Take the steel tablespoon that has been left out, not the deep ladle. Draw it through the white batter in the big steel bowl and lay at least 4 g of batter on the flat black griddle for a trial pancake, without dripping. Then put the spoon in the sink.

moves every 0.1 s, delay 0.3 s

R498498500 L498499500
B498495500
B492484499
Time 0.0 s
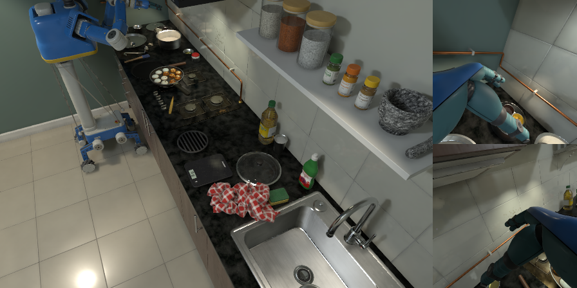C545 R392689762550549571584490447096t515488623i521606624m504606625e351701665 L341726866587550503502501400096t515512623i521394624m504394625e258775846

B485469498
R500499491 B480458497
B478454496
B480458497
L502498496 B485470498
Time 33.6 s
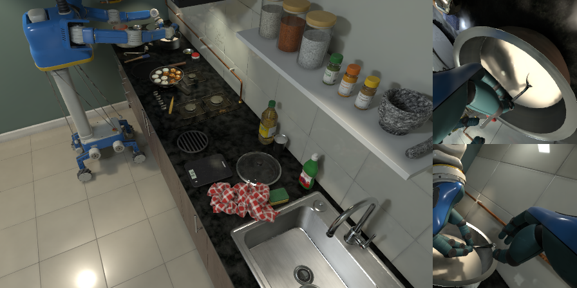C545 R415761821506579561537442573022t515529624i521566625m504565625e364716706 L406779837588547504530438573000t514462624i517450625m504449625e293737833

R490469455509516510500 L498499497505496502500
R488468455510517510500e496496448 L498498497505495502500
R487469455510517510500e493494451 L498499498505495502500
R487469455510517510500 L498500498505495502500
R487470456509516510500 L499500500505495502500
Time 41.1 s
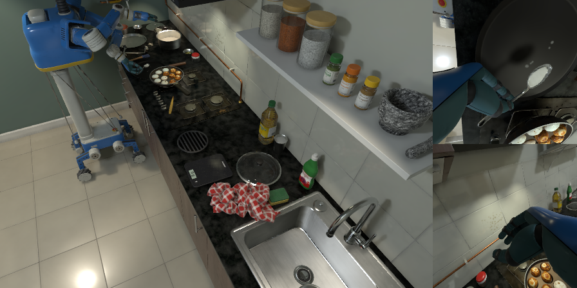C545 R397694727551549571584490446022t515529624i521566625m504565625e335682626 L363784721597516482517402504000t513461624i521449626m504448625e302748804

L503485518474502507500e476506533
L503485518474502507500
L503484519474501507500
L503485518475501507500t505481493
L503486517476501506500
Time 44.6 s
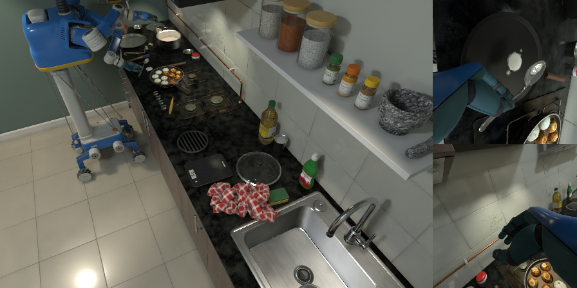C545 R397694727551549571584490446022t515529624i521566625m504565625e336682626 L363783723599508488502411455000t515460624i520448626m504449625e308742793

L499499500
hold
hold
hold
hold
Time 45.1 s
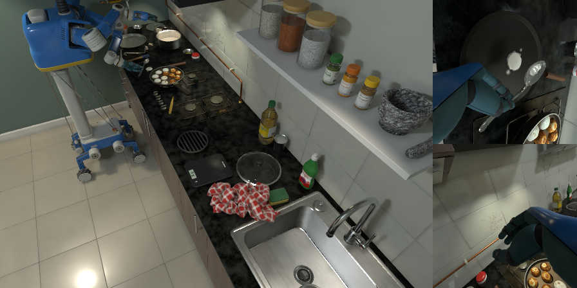C545 R397694727551549571584490446022t515529624i521566625m504565625e335682626 L363783723599508488502411455000t515460624i520448626m504449625e308742793

hold
hold
hold
hold
hold
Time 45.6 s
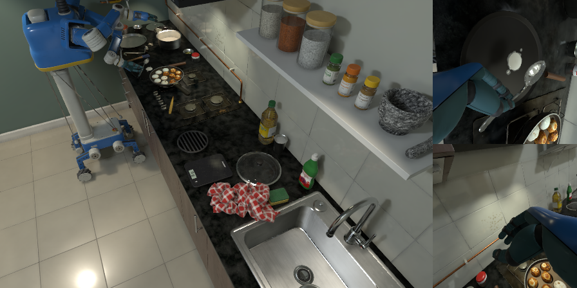C545 R397694727551549571584490446022t515529624i521566625m504565625e335682626 L363783723599508488502411455000t515460624i520448626m504449625e308742792

L499498500
L501497504500499500500
L504494511500496500500t505482493i499515494
L509489521500493500500
L514485530500490499500
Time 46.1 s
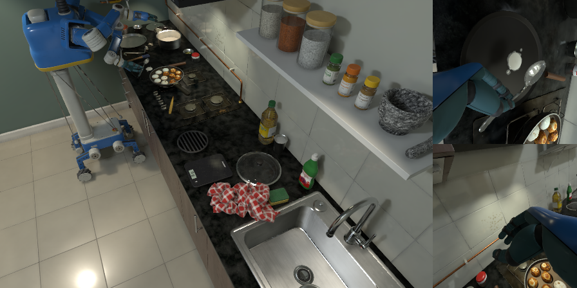C545 R397694727551549571584490446022t515529624i521566625m504565625e335682626 L364783723599508488502411455000t515460624i520448626m504449625e308742792

L519482538500488499500i501518492m500504498
L521481542499487500500
L522480545499486500500t502482493i500517493m500503499
L523479546499485500500t500481492i498513494
L523478546500484499500i496510496
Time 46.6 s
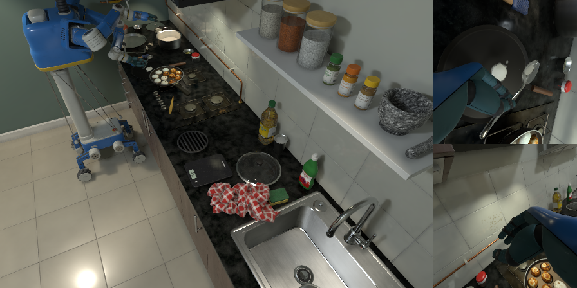C545 R397694727551549571584490446022t515529624i521566625m504565625e335682626 L370778737600508504508410456000t518461624i521448626m504450624e309740798

L523479545500485499500i494507497m501505497
L523479545499485500500i496511496
L523480545499485500500t500483493i497515494
L523481546499485500500i498518493m500505498
L522484547498486500500
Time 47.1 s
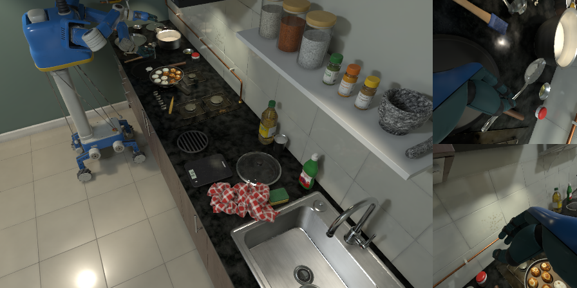C545 R397694727551549571584490446022t515529624i521566625m504565625e335682626 L382768761596507529519410461000t518460624i522447626m504449625e309734806

L522485548497486499500t498483493i495512495
L521488549496486499500t499480492i494504498
L521491549495487499500i494506497m501506496
L520493551494487500500i497513495
L519494550493488499500t500484493i497517493m501505497
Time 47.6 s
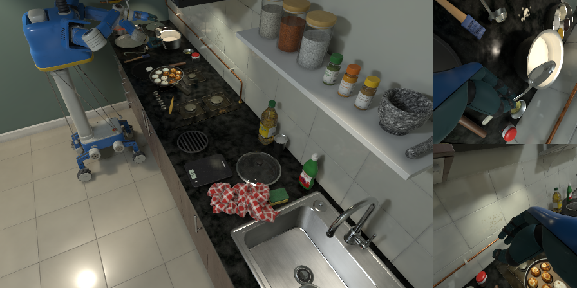C545 R397694727551549571584490446022t515529624i521566625m504565625e335682626 L394760785585509552528409471000t517462624i524450626m504448626e309729811

L518495549492488499500
L515497545488490499500
L510499539483493499500i501518492
L505502532478496498500
L500504526472499498500
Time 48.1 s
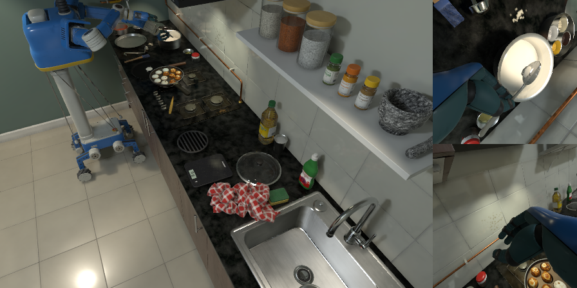C545 R397694727551549571584490446022t515529624i521566625m504565625e335682626 L404758811572516568532406489000t516460623i518447626m504450624e309725814

L497505523468501497500t500482493i500516493m500504498
L495508522468502496500
L495512520469503495500
L494517519471505495500
L494520518476505494500
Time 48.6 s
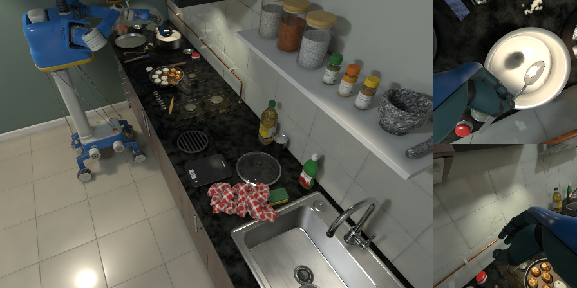C545 R397694727551549571584490446022t515529624i521566625m504565625e335682626 L406762825570543557528410533000t516461624i520448626m504450624e304726823

L495523517482504494500
L498523515488502495500
L500521513495501497500
L502516511501499498500
L503512509504498499500
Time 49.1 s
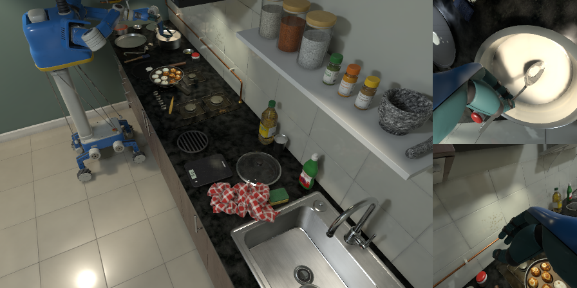C545 R397694727551549571584490446022t515529624i521566625m504565625e335682626 L404772833578554531524428566000t516461624i520448626m504450625e294735833

L503508507504497499500
L502504505504498499500
L503494499513496502500
L506477490533490507500
L508461483551488508500
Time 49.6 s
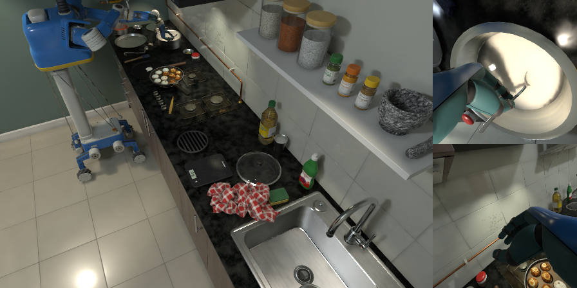C545 R397694727551549571584490446022t515529624i521566625m504565625e335682626 L406780838579552534520427565000t516461624i520448626m504450625e294737831

L506454482559492506500
L500462485554500504500t499482493m500504498
L496478489536508505500
L492493490517512505500
L488498488503513503500
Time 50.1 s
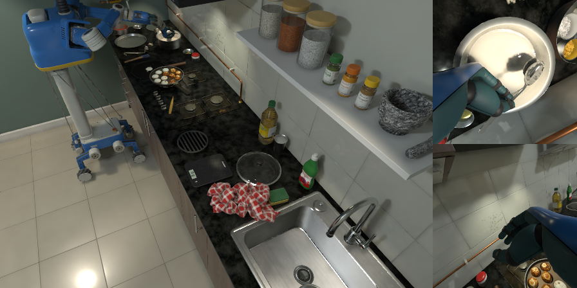C545 R397694727551549571584490446022t515529624i521566625m504565625e335682626 L409765834568521570524403506000t516461624i520448626m504450625e305728821

L488498488497510501500
L492497492496506501500
hold
hold
hold
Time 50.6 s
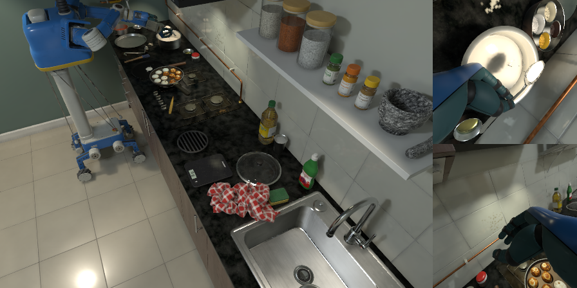C545 R397694728551549571584490446022t515529624i521566625m504565625e335682626 L406762827580511559527405482000t515461624i520448626m504449625e303728825

hold
hold
hold
hold
hold
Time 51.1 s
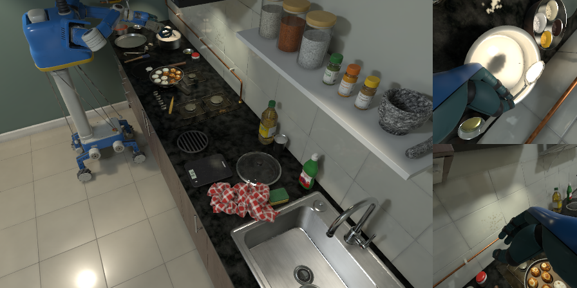C545 R397695727551549571584490446022t515529624i521566625m504565625e335682626 L406762827580512559527406482000t515461624i520448626m504449625e303728825

hold
hold
hold
hold
L498498500
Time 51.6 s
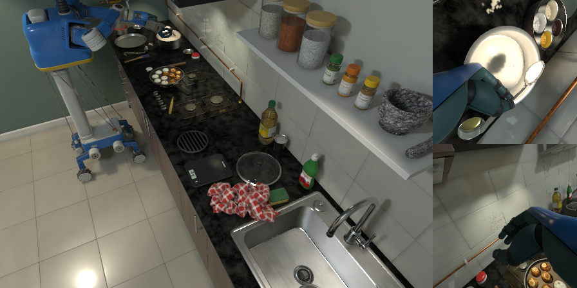C545 R397694727551549571584490446022t515529624i521566625m504565625e335682626 L406762827580512559527405482000t515461624i520448626m504449625e303728825

L496498495500501500500t499483493m500503499
L494497489501502500500
L491496483501503500500
L490495479501504500500
L488496474501505500500
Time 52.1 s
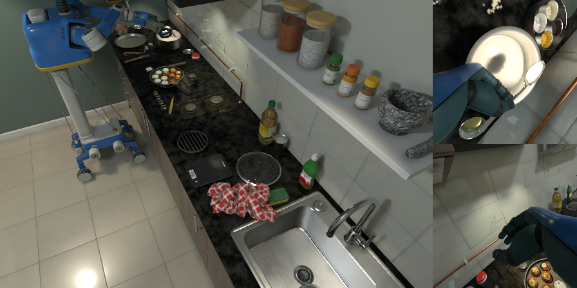C545 R397694727551549571584490446022t515529624i521566625m504565625e335682626 L405761825581512558527406482000t515461624i520448626m503449625e302728825

L487497469501506500500
L485498464501507500500
L484499461501508500500
L483500460501508500500
L483500460501508500500
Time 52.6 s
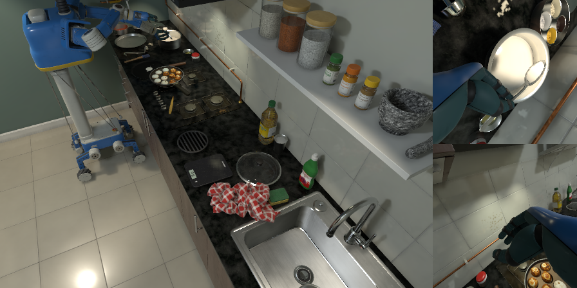C545 R397694727551549571584490446022t515529624i521566625m504565625e335682626 L401760812585511551526406478000t515460624i520448626m503449625e302729826

L484500460501508500500e502509490
L484500460501508500500e503508489
L483501461501508500500
L483502462502508500500
L483504462501508500500
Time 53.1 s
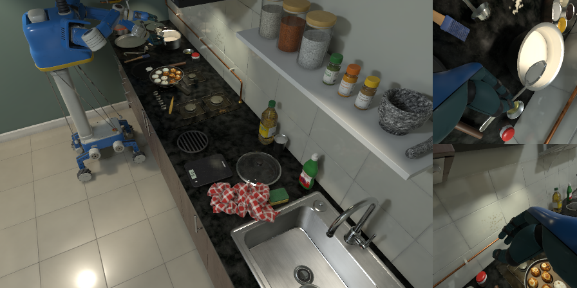C545 R397694727551549571584490446022t515529624i521566625m504565625e335682626 L393761791592511539523406473000t515460624i520448626m503449625e302732823

L483506463500507500500
L482510463500507500500
L481512464501508500500
L481513465500508500500
L482514465500508500500t498483493m501505497
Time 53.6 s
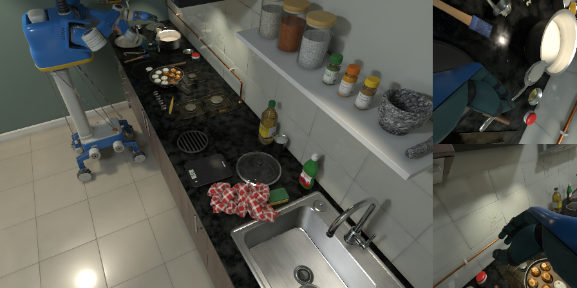C545 R397694727551549571584490446022t515529624i521566625m504565625e335682626 L386764771596510526519407469000t515460624i520448626m503449625e304735817

L482515464500508500500
L481515464500508500500
L481514465500508500500
L482514465500508500500
L482514465500508500500
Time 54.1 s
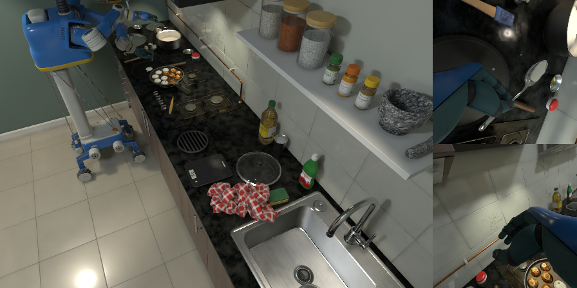C545 R397694727551549571584490446022t515529624i521566625m504565625e335682626 L377772752599510513514407466000t514460624i520448626m504449625e305739810

L482514464500508500500
L482514465499508500500e498512479
L483513467498507500500
L484511472496506502500
L487509477492506503500
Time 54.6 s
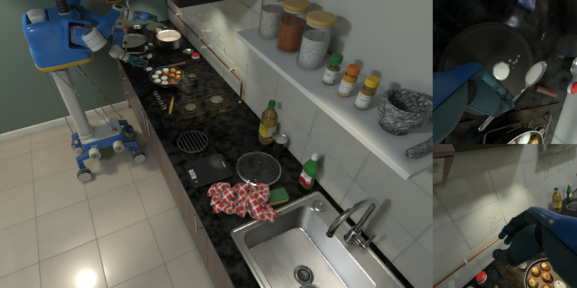C545 R397694727551549571584490446022t515529624i521566625m504565625e335682626 L370779735599510500510407464000t514460624i520448626m504449625e306744800

L491506484487505504500
L494503491483503505500
L497499499479502507500
L499497505477501508500
L500494509475501508500
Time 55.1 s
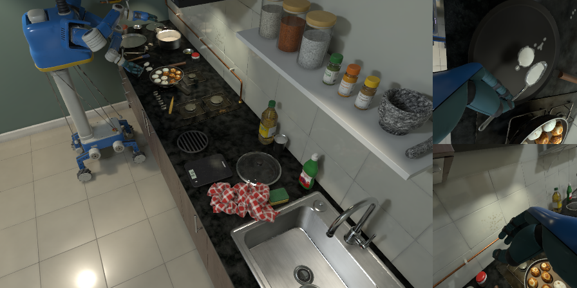C545 R397694727551549571584490446022t515529624i521566625m504565625e335682626 L363785720598513488510403477000t514460624i520448626m504449625e304749795

L501492511475501508500
L502488515474502508500
L503486516474502508500
L503485518474501507500
L503485518474501507500e476506528
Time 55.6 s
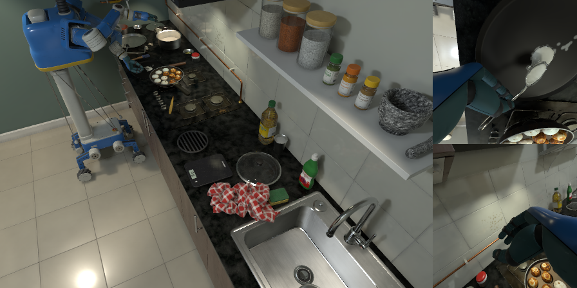C545 R397694727551549571584490446022t515529624i521566625m504565625e335682626 L363784722596519480522403513000t514460624i520448626m504449625e297754808

L503484519474502507500
L503484518475502507500
L502486517477501506500
L502488514480501505500
L501491510486501503500
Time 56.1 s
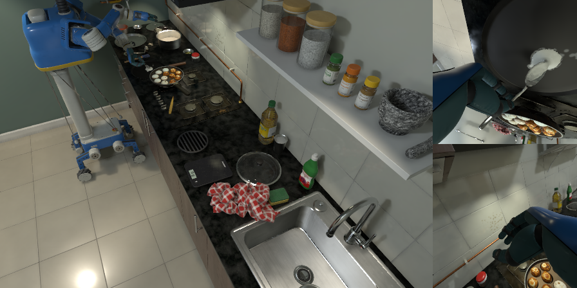C545 R397694727551549571584490446022t515529624i521566625m504565625e335682626 L365777731592520467536426556000t514460624i520449626m504448625e285757824

L501494505493501502500
L499498502497500501500
hold
L498499500t500484494
L499498500501500499500
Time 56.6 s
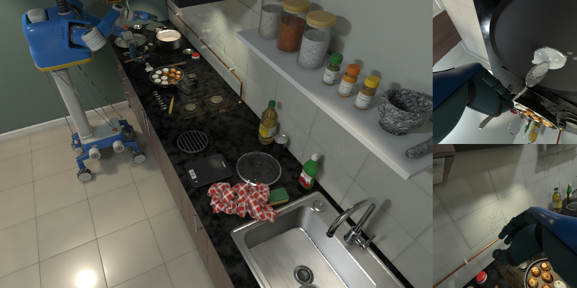C545 R397694727551549571584490446022t515529624i521566625m504565625e335682626 L367772736591517461541445573000t514460624i520449626m504448625e280755832

L498500498504500498500
L497502495508500497500
L495505488517499495500
L494509482526499493500
L493512477532498491500e527500467
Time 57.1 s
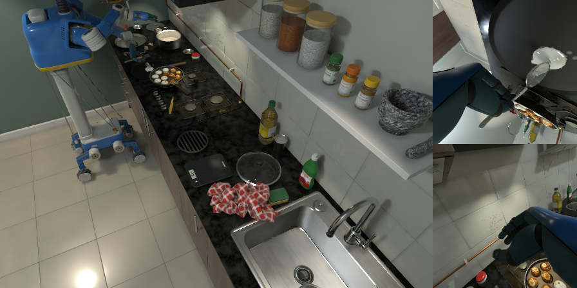C545 R397694727551549571584490446022t515529624i521566625m504565625e335682626 L367773736591517462540442571000t514461624i520449626m504448625e280755832

L493513476536498490500e531497461
L493512476538498489500
L494507479538498489500
L495496485538498488500
L496484493537498488500
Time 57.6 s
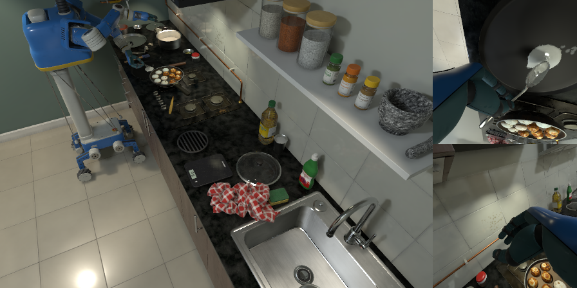C545 R397694727551549571584490446022t515529624i521566625m504565625e335682626 L364779726594520473529411534000t514461624i520449626m504448625e290755820

L498474499535499488500
L499470504532499490500
L499472505526499492500e518469477
L499478505519499494500e515469483
L499488503510500496500e509479490
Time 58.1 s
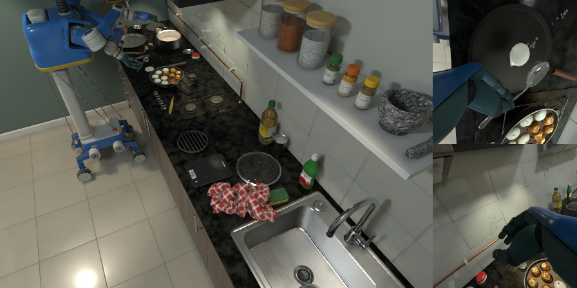C545 R397694727551549571584490446022t515529624i521566625m504565625e335682626 L363775721598514486511403478000t514461624i520449626m504448625e307743799

hold
hold
L498498501500499500500
hold
L499498500500500500500
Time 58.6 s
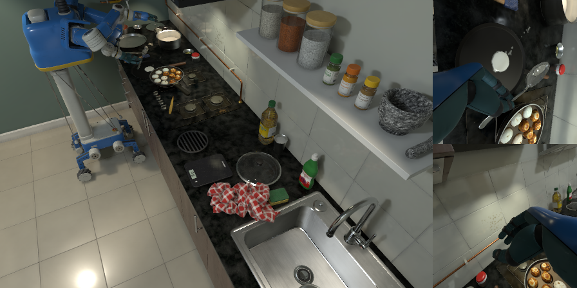C545 R397694727551549571584490446022t515529624i521566625m504565625e336682626 L364767723599508490502413451000t514461624i520449626m504448625e313731792

L499499500
hold
hold
hold
hold
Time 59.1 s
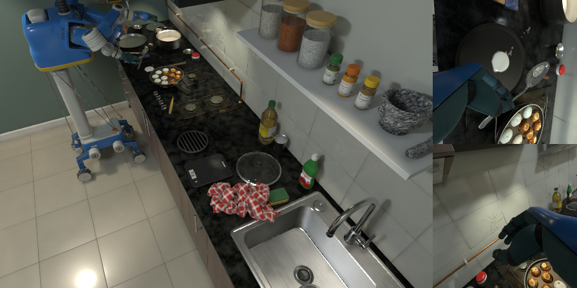C545 R397694727551549571584490446022t515529624i521566625m504565625e336682626 L364766723599509490503413451000t514461624i520449626m504448625e313731792

hold
hold
hold
hold
hold
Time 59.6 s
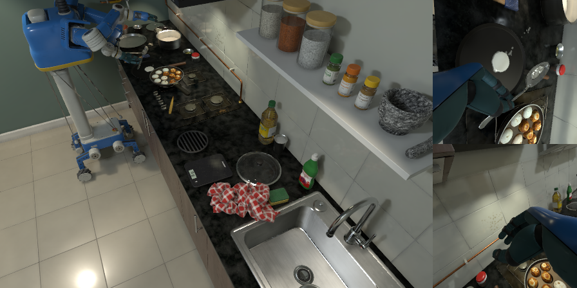C545 R397694727551549571584490446022t515529624i521566625m504565625e336682626 L364767723599509490503413452000t514461624i520449626m504448625e313731792

B500499500
B500496500
B500490500
B500484500
B500477500
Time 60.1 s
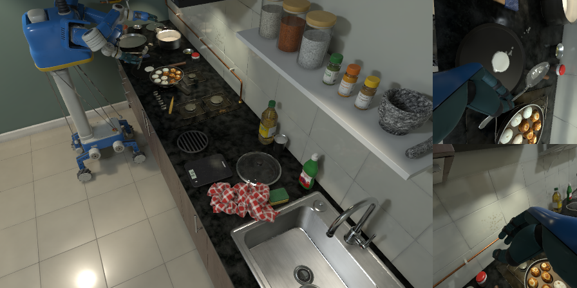C545 R397694727551549571584490446022t515529624i521566625m504565625e336682626 L364767723599509490503413452000t514461624i520449626m504448625e313731792

B501471500
B501465500
B501460500
B500455501
B501451501
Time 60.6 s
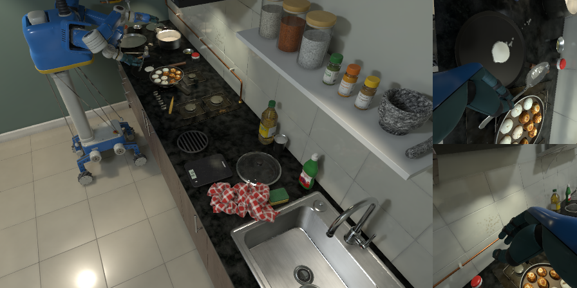C545 R401694718551549571584490446022t515529624i521566625m504565625e339682618 L368766714599508490503412452000t514461624i520449626m504448625e317731783

B501446500
B501441500
B500436500
B501433500
B501430500
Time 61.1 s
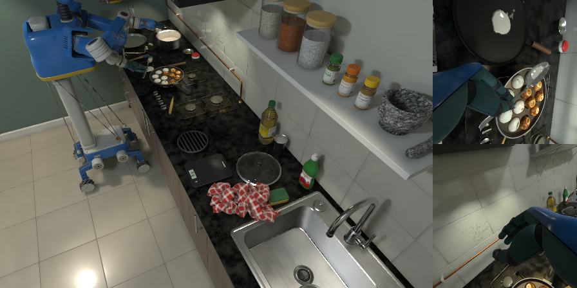C545 R412694699551549571584490446022t515529624i521566625m504565625e351682597 L379766695599508490503412452000t514461624i520449626m504448625e328731763

Lt501483494i500515494m501506497 B501428500
B501425500
B501425500
Li499514494m500507496 B501422501
B501421501
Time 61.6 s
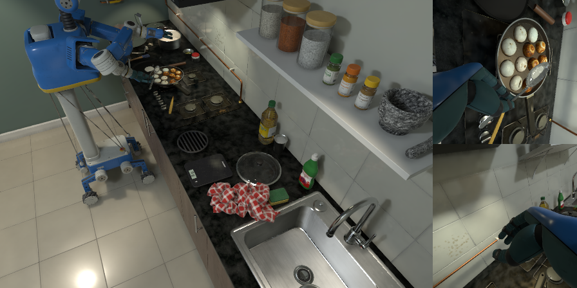C545 R430694665551549571584490447022t515529624i521566625m504565625e367682566 L397767660599509490503413452000t515461624i520449626m504448625e344731732

Li499512495m500507497 B501421500
B501423500
B501423500
Lt501482493i497510496m501506497 B501423500
B501425500
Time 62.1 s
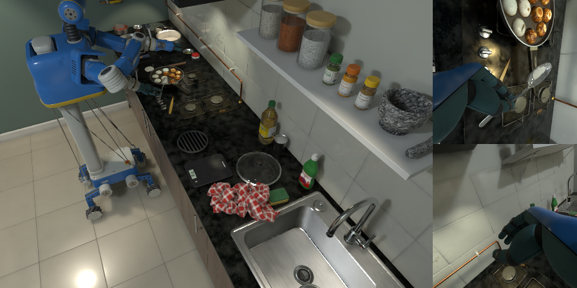C545 R447694633551549571584490447022t515529624i521566625m504565625e386682532 L414767629599509491503413452000t515461624i522450626m504448625e363731697

B501427500
Lt501483493i498513494 B501431500
B501433501
B501437501
B501440500
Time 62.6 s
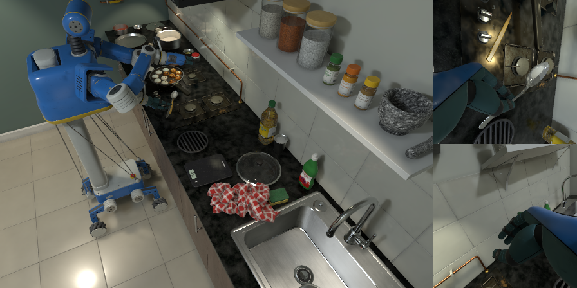C545 R467694595551549571584490447022t515529624i521566625m504565625e404682498 L434767591599509491503413451000t515461624i522449626m504448625e381731663

Li497511495m500507496 B501445500
B501449500
B500454500
Lt502483493i498514494m501505497 B500460500
B500465500
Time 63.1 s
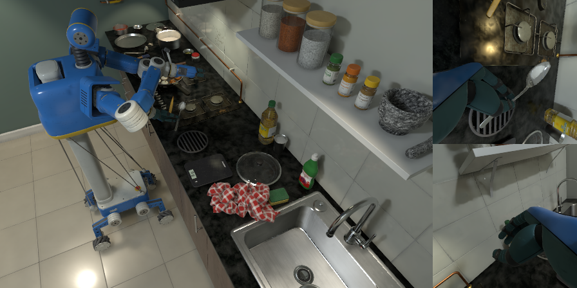C545 R482694568550549571584491447022t515529624i521566625m504565625e420682470 L449767564599509491503413451000t515461624i522449626m503449625e396731635

B501471500
Lt502484494i500516494 B501476500
B500483500
B500489500
Lt501482493i496508496m501506497
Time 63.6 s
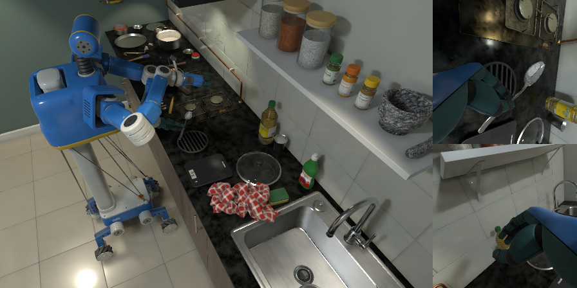C545 R490694552550549571584491447022t515529624i521566625m504565625e430682452 L457767548599509491503413451000t515460624i520448626m504449625e405731618

Li495505498 B500497500
Lt502481493i496507497 B500493500
Li497512495 B500486500
Lt501484494i498516493 B500479500
B500473500
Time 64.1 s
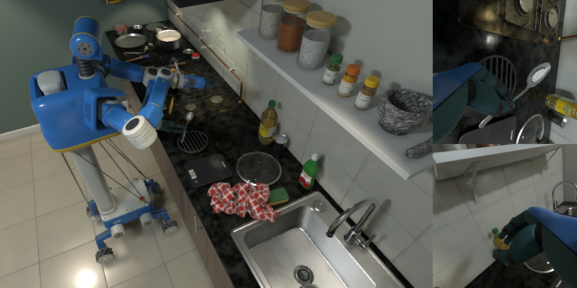C545 R492694548551549571584490447022t515529624i521566625m504565625e432682448 L459766544599509491503413452000t516460624i522448626m504448625e408731613

Li497513494m500506497 B501467500
Lt501482493i495508497 B501462500
B501457500
Lt502482493i496512495 B500452500
Lt502483493i497515493 B501448500
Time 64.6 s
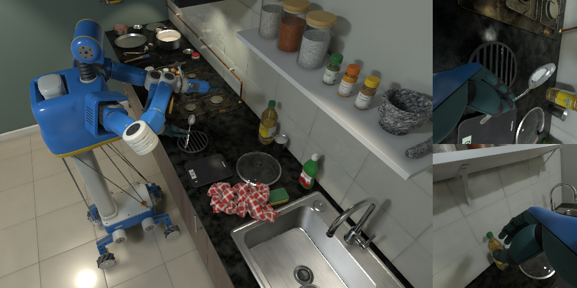C545 R498694537551549571584490447022t515529624i521566625m504565625e436682437 L465766533599508491503412452000t516462624i524450625m504448625e413731603

B501443500
B501439500
B500434500
B501431500
B501428500
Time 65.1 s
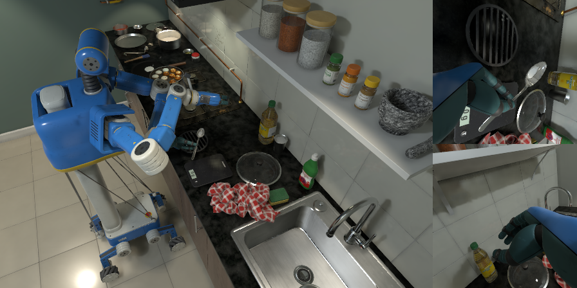C545 R511694514551549571584490447022t515529624i521566625m504565625e448682415 L477766510599508491503412452000t515461624i520448626m503449625e425731580

B501426500
B501424500
B501423500
B501423499
B501421499
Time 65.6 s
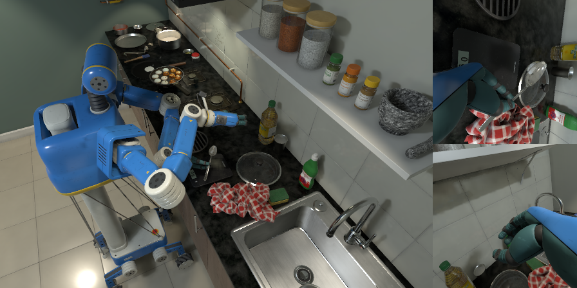C545 R526694485551549571584490447022t515529624i521566625m504565625e465682383 L493767481599509491503413452000t515461624i520448626m503449625e442731549

B501421500
B501422500
B501423500
B501425500
B501427500
